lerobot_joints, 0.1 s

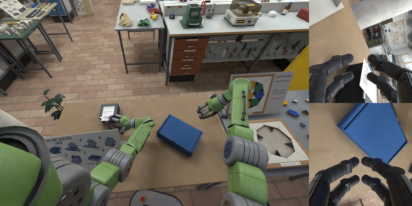R joints 7 16 58 23 70 -128 -73, 588 -156 177, -6 42 -91, -42 81 40, 3, tips 18 -9 147, 18 10 147, -18 9 147, -18 -10 147. L joints -8 -1 36 35 -33 -116 -50, 457 386 88, -6 96 -26, 35 26 90, 24, tips 18 20 146, 18 -20 146, -18 -20 147, -18 20 146. Torso joints 795. Base. Camera 107 16 836, 60 14 -79, 22 -97 0
{"right_j1.pos": 6.8, "right_j2.pos": 15.9, "right_j3.pos": 58.1, "right_j4.pos": 22.5, "right_j5.pos": 70.2, "right_j6.pos": -128.0, "right_j7.pos": -72.8, "right_grip.pos": 2, "right_thumb_x.pos": 18.3, "right_thumb_y.pos": -9.4, "right_thumb_z.pos": 146.8, "right_index_x.pos": 18.4, "right_index_y.pos": 9.6, "right_index_z.pos": 147.0, "right_middle_x.pos": -18.4, "right_middle_y.pos": 9.1, "right_middle_z.pos": 146.7, "right_ring_x.pos": -18.4, "right_ring_y.pos": -9.7, "right_ring_z.pos": 146.6, "left_j1.pos": -7.7, "left_j2.pos": -1.5, "left_j3.pos": 36.0, "left_j4.pos": 34.8, "left_j5.pos": -33.1, "left_j6.pos": -116.3, "left_j7.pos": -49.8, "left_grip.pos": 19, "left_thumb_x.pos": 18.5, "left_thumb_y.pos": 19.5, "left_thumb_z.pos": 146.3, "left_index_x.pos": 18.4, "left_index_y.pos": -20.1, "left_index_z.pos": 146.3, "left_middle_x.pos": -18.4, "left_middle_y.pos": -19.7, "left_middle_z.pos": 146.5, "left_ring_x.pos": -18.4, "left_ring_y.pos": 20.0, "left_ring_z.pos": 146.3, "t1.pos": 795.4, "forward.pos": 0.0, "left.pos": 0.0, "turn_left.pos": 0.0}

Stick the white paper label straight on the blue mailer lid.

{"right_j1.pos": 6.8, "right_j2.pos": 15.6, "right_j3.pos": 58.3, "right_j4.pos": 22.6, "right_j5.pos": 70.3, "right_j6.pos": -128.1, "right_j7.pos": -72.7, "right_grip.pos": 2, "right_thumb_x.pos": 18.3, "right_thumb_y.pos": -9.8, "right_thumb_z.pos": 146.5, "right_index_x.pos": 18.4, "right_index_y.pos": 9.9, "right_index_z.pos": 146.7, "right_middle_x.pos": -18.4, "right_middle_y.pos": 9.4, "right_middle_z.pos": 146.8, "right_ring_x.pos": -18.4, "right_ring_y.pos": -9.6, "right_ring_z.pos": 146.1, "left_j1.pos": -4.7, "left_j2.pos": 1.2, "left_j3.pos": 34.2, "left_j4.pos": 33.0, "left_j5.pos": -36.6, "left_j6.pos": -111.6, "left_j7.pos": -52.2, "left_grip.pos": 14, "left_thumb_x.pos": 18.5, "left_thumb_y.pos": 15.5, "left_thumb_z.pos": 146.3, "left_index_x.pos": 18.4, "left_index_y.pos": -16.1, "left_index_z.pos": 146.3, "left_middle_x.pos": -18.4, "left_middle_y.pos": -14.7, "left_middle_z.pos": 146.5, "left_ring_x.pos": -18.4, "left_ring_y.pos": 16.0, "left_ring_z.pos": 146.3, "t1.pos": 794.6, "forward.pos": 0.1, "left.pos": 0.1, "turn_left.pos": 0.0}
